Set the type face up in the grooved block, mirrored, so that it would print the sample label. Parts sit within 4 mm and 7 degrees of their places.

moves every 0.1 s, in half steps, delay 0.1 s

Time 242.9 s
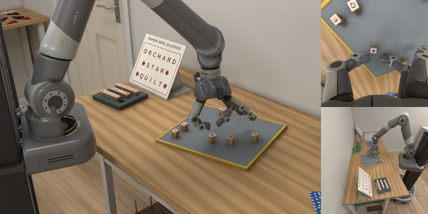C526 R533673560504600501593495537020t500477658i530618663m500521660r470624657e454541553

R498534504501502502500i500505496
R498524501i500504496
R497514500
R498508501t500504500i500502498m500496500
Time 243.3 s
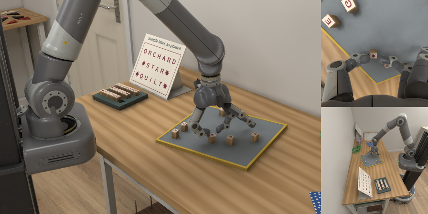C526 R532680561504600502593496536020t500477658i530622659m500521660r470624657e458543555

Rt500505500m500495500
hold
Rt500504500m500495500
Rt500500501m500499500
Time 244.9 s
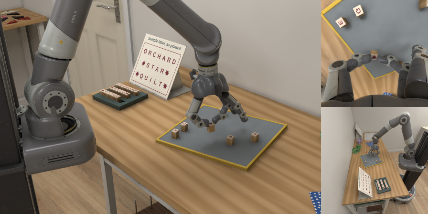C526 R530671563504600502589495545012t500480658i530608670m500516660r470603672e451540552

R439488559502422499500r500495502
R434490565502416499500
R434496565502414499500
R433500564503412500500
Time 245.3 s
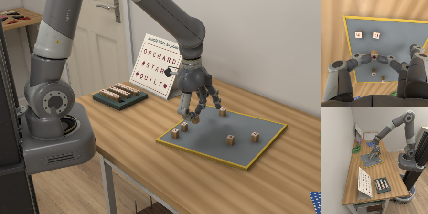C526 R518669575504600505551493586012t500480658i530603673m500516660r470596675e443536549

R434500565504414502500i500498501r500499501
R434500565504414502500
R433500567504414502500
R433500567504414502500
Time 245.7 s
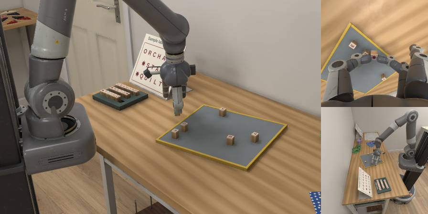C526 R501669592498600508477491597011t500480658i530602674m500516660r470595676e437535549

R434500565502414503500
R434500565502412503500
R436500567502412503500
R434500568502414503500
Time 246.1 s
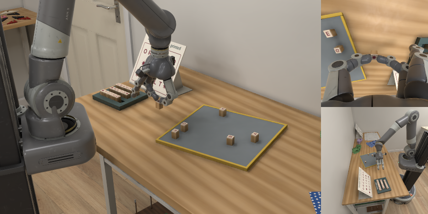C526 R486668607492599506421489560012t500480658i530601674m500516660r470595677e437535552

R433500567501414504500e504508530
R433500567501414504500
R433500567501414504500
R436500567501414504500
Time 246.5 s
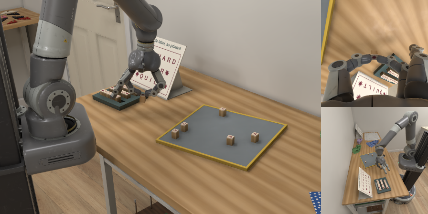C526 R471668622487599499401487498012t500480658i530601674m500516660r470595677e439537559

R439504564500418503500
R442508559500426503500
R452510546500442503500
R467512532501460502500
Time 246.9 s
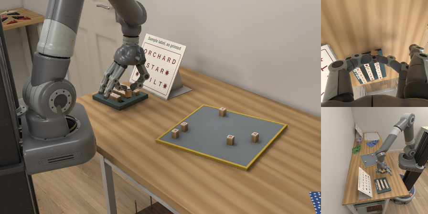C526 R458670635488599490420484442012t500480658i530601674m500516660r470595677e443541568

R483512517501478502500
R492510506501492502500
hold
hold
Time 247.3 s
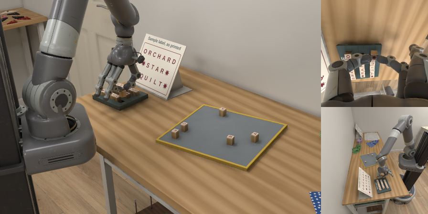C526 R454672639488599489430484430012t500480658i530601674m500516660r470595677e444543571

R500500500500500500500
hold
R500502503
R495514509497500502500
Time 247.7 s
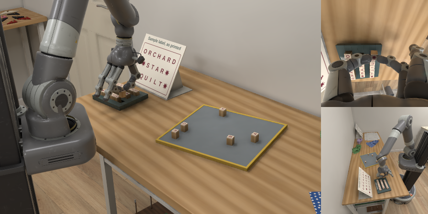C526 R454672639488599489430484430012t500480658i530601674m500516660r470595677e444543571

R488526517494500505500
R490528513
R494522505
R497512500
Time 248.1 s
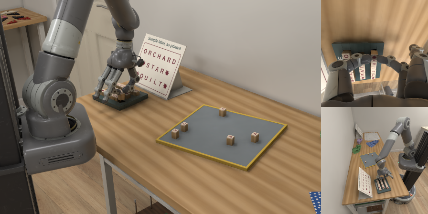C526 R452677641486598486431480431012t500480658i530601674m500516660r470595677e448547577

R502504503
R502502503
R503502500503500498500
R499504498509500493500
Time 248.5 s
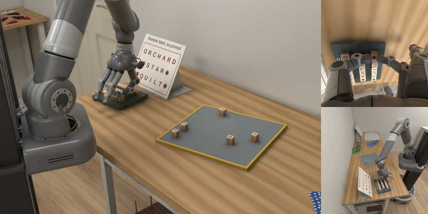C526 R452679642486598486431481431012t500480658i530601674m500516660r470595677e448547577

R496506495514500486500t500506497i500498500m500493498
R494508492517500483500
R494510492514500486500i500498501
R498504497508500491500i500495502
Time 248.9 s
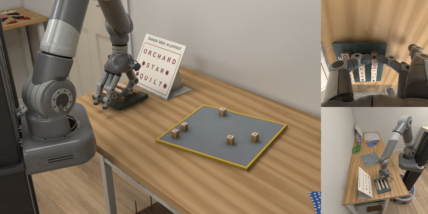C526 R452680641495600496430493429011t500481658i530599674m500516661r470595677e443543573

R499502498
R500502500
hold
Rt500504498m500494497
Rt500501499m500498499
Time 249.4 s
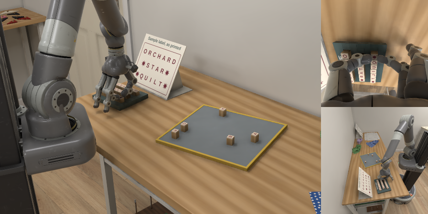C526 R452680641499600499429499429011t500481658i530594676m500516661r470595677e441542572

Rt500499500m500501500
Rt500498500m500502500
Rt500496500m500504500
Rt500496500m500505500
Rt500496500m500503500
Rt500496500
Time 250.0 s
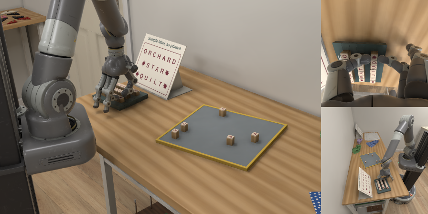C526 R452681641499600499429499429018t500478657i530594676m500520661r470595677e441542572

R500498500t500497501
R500488500t500497501
R500476500
R500464500t500501500i500514493r500514492
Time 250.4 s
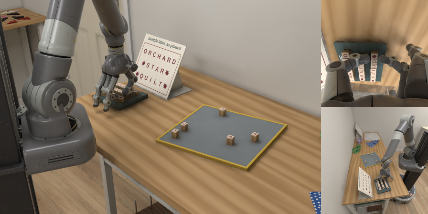C526 R452678641499600499429499429022t500475658i530594676m500521661r470595677e440541570

R498460501i500517491r500517491
R493462508t500502500i500517490r500517490
R487466518i500516489r500515489
R474458538i500513490r500511491
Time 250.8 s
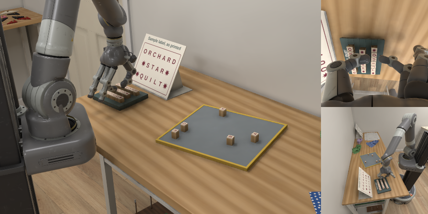C526 R450669643499600499429499429020t500477658i530614665m500521661r470614665e437539567

R464448554i500510492r500510492
R458440562502500499500
R458438562
R465448549e485502517
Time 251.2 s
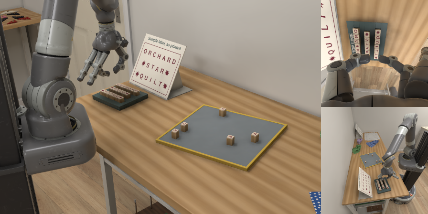C526 R443658654500600500429500429020t500477658i530623658m500521661r470624657e435539569

R476464534i500501499
R488480520
R496492508
hold
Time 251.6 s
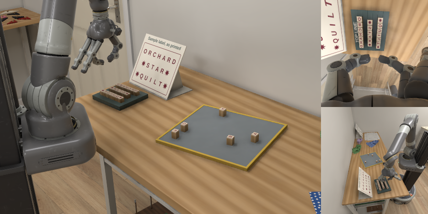C526 R438651661500600500429500429020t500477658i530624657m500521661r470624657e433540572

hold
hold
hold
hold
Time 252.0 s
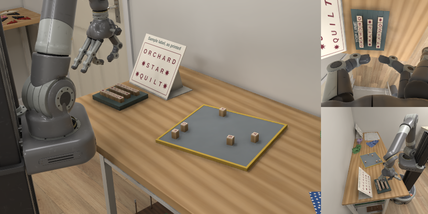C526 R438651661500600500429500429020t500477658i530625657m500521661r470624657e433540572

hold
hold
hold
hold
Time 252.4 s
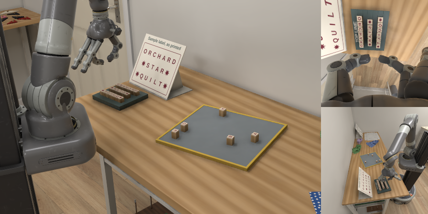C526 R438651661500600500429500429020t500477658i530625657m500521661r470624657e433540572

done
